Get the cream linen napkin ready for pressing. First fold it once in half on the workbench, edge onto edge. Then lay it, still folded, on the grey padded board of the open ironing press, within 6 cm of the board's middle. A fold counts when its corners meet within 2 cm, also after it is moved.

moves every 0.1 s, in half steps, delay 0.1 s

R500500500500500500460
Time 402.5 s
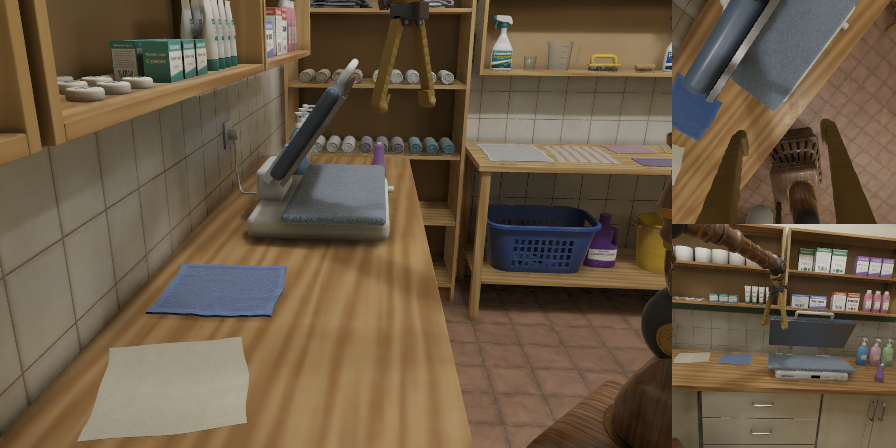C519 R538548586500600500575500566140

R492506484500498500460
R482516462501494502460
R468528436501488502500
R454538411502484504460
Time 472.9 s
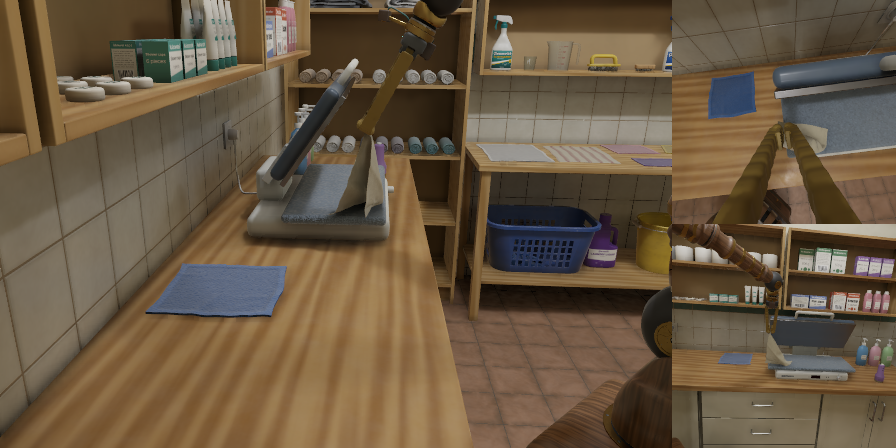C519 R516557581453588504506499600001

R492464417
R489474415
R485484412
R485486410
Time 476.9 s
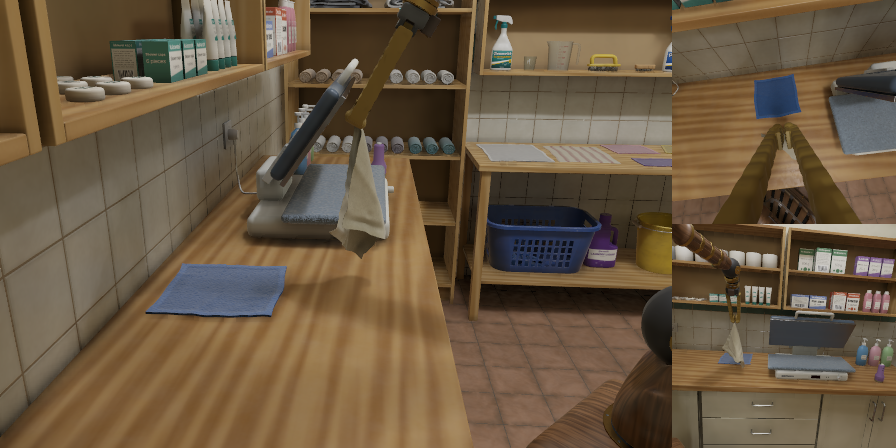C519 R508546528453588503506500600001

hold
hold
hold
hold
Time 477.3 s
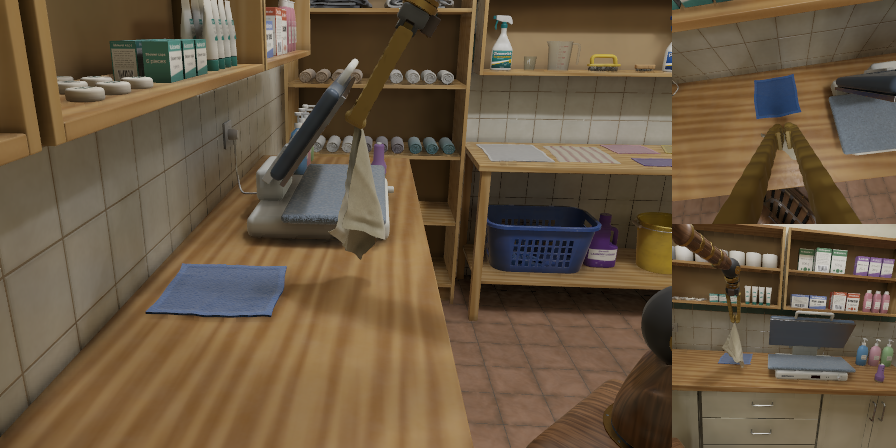C519 R508546528453588503506500600001

hold
hold
hold
hold
hold
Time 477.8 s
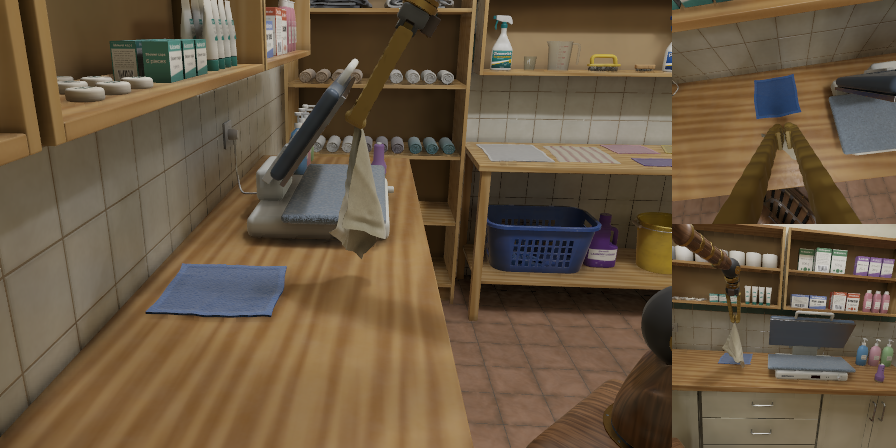C519 R508546528453588503506500600001

hold
hold
hold
hold
hold
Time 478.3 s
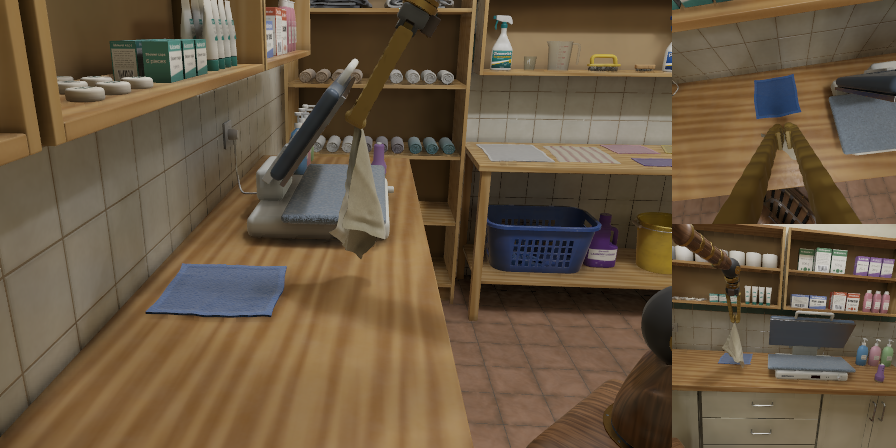C519 R508546528453588503506500600001

hold
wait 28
R519500484500498496500
R542502467499496494500
R558502455499496494500
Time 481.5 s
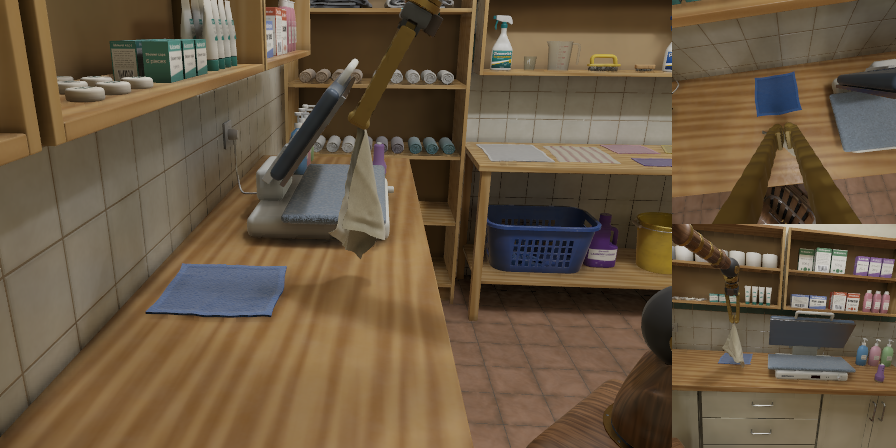C519 R511546526454589502505500600001

R567504449500494491500
R569504448499494489500
R570504447498494490500
R570504447498494490500
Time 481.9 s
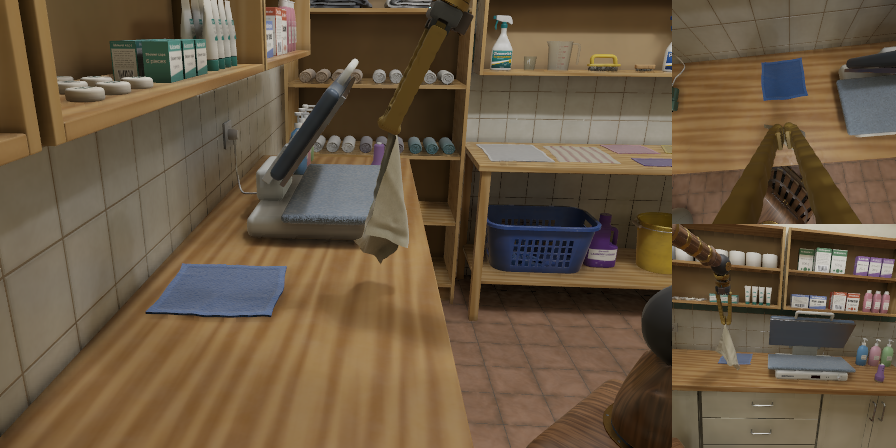C519 R527547514460592501501500600001

R569504446499494489500
R569504446499494489500
R569502448499494489500
R569506448498494490500
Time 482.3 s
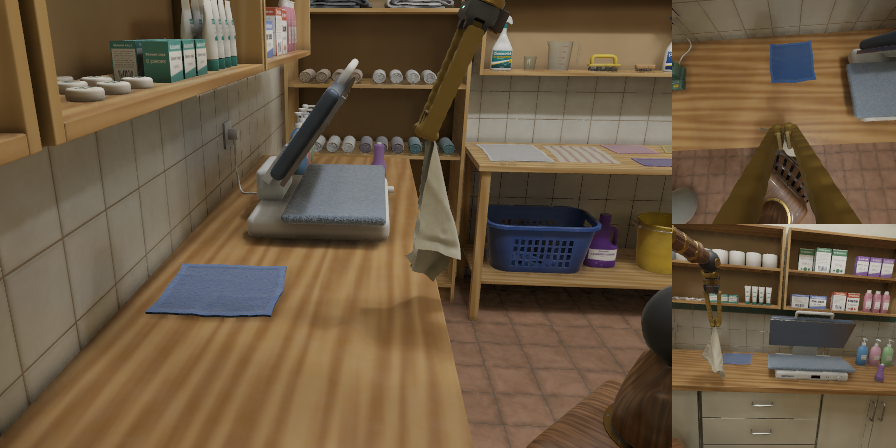C519 R543548503466594500497499600001

R567510449498492490500
R558524455498494490500
R548540462498494490500
R536552472498494492500
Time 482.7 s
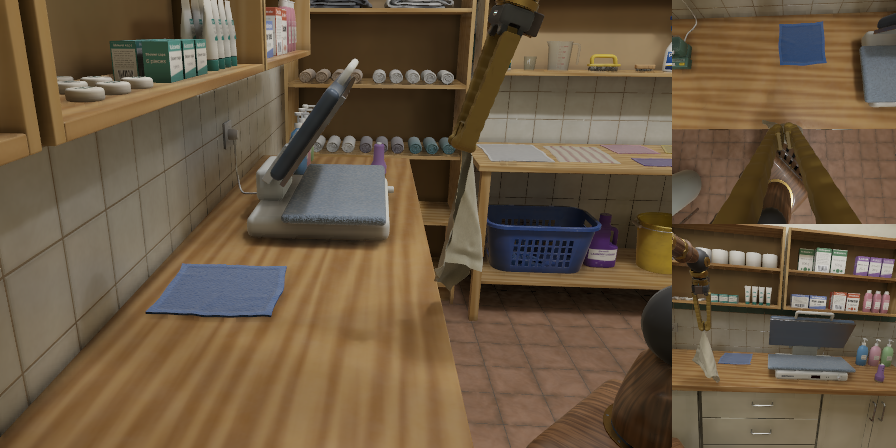C519 R554552494471596498494500600001

R522560481499494494500
R509562491500496496500
R500558500500496496500
R485548511499494498500
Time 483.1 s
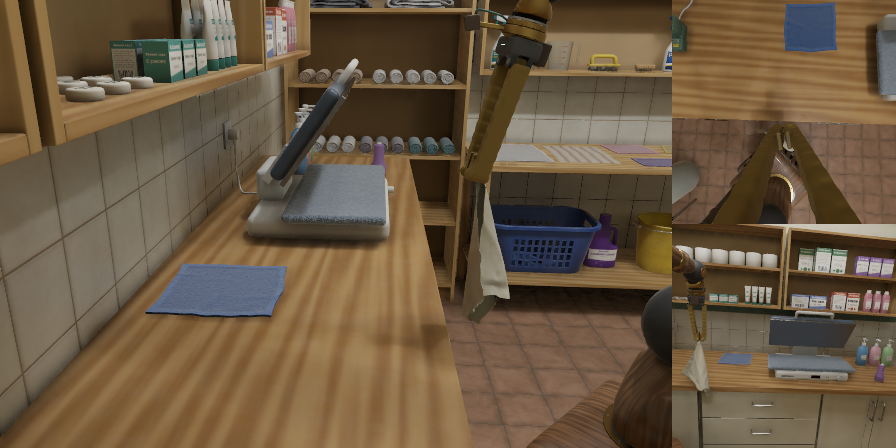C519 R558566491475597498489500599001

R473538522499492498500
R463530529500492500500
R460528528500494500500
R461526529500494500500
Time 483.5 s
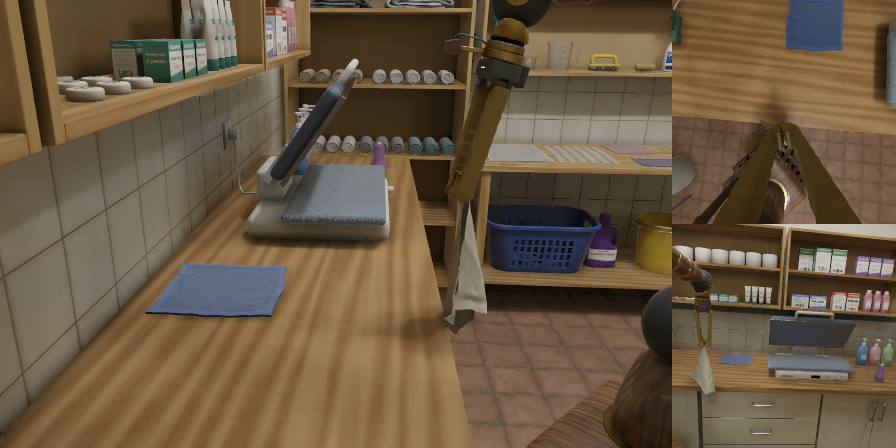C519 R551574496476597495484501599001

R461526529500494500500
R461528529503494501500
R461528529503494501500
R461526529501492502500
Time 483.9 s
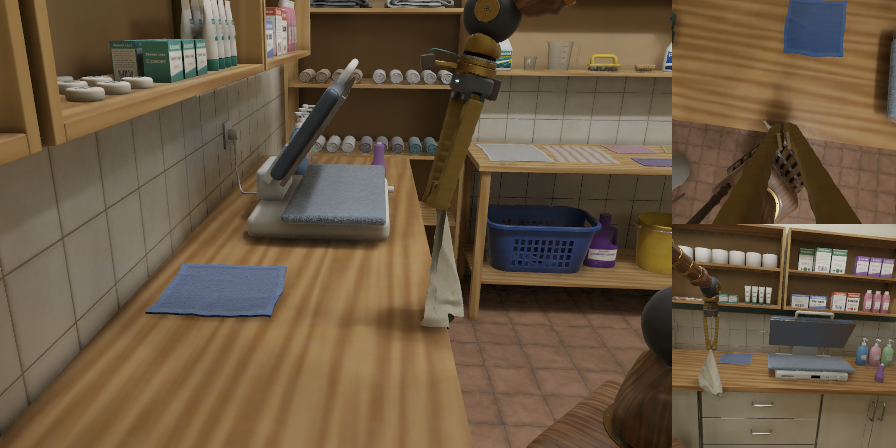C519 R542580502477597495479501598001

R461526529500492500500
R466524527501494502500
R471520522503496501500
R482512513
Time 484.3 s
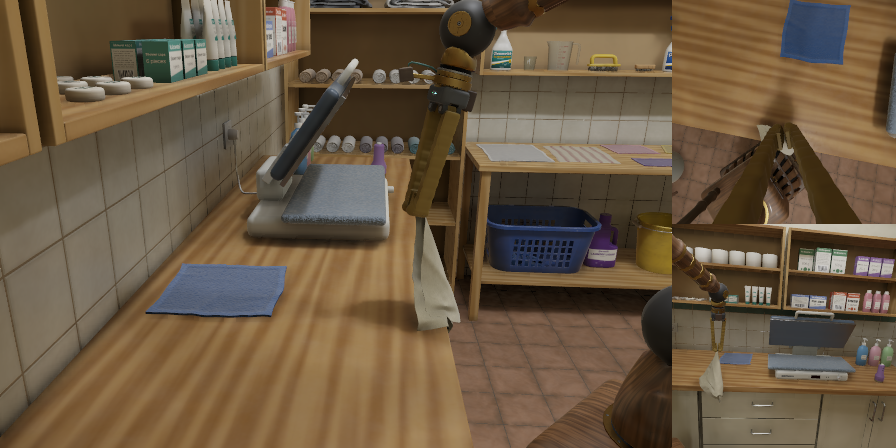C519 R535585508477597493474501597001

hold
hold
hold
hold
